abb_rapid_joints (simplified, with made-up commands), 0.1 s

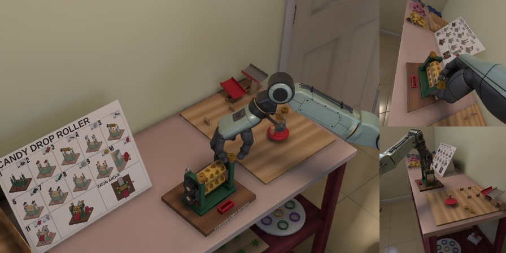R joints -30 11 103 9 -79 -15, 538 320 171, 1 -1 -100, 70 71 0, 28, tips 20 33 148, 30 79 150, 8 80 150, -14 48 79. Torso joints 829. Base. Camera -197 1321 1358, 51 -56 -66, -74 -67 0
MoveAbsJ [-29.9,11.4,103.5,8.8,-79.1,-14.7], v10, fine, tool0;
g_MoveTo 27.5;
Set_thumb [19.5,32.9,148.4];
Set_index [30.4,79.3,149.5];
Set_middle [8.1,79.8,149.9];
Set_ring [-13.5,48.5,78.6];
Set_torso [829.1];
Set_base [0.0,0.0,0.0];

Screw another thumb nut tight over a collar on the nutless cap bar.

MoveAbsJ [-25.8,14.3,99.3,20.9,-82.9,-33.3], v500, fine, tool0;
g_MoveTo 27.9;
Set_thumb [19.7,32.7,148.4];
Set_index [30.4,78.7,149.5];
Set_middle [7.8,79.5,149.8];
Set_ring [-13.6,48.7,78.8];
